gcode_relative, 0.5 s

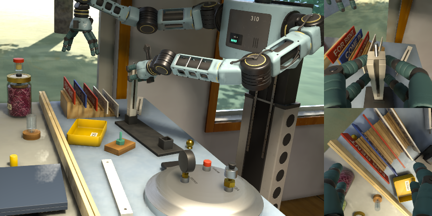R 541 -500 266, 0 0 -100, -57 82 0, 112, tips 19 -66 131, 19 66 131, -19 66 131, -19 -66 131. L 435 -254 211, -8 -91 -41, -99 10 -3, 20, tips 18 16 130, 19 -20 131, -19 -19 131, -19 17 131. Base. Camera 1293 965 556, -61 -74 -30, -78 61 8

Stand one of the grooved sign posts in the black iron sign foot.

T2 G91 G1 X0.2 Y-0.4 Z-21.4 A0.0 B0.0 C0.0 S5.3
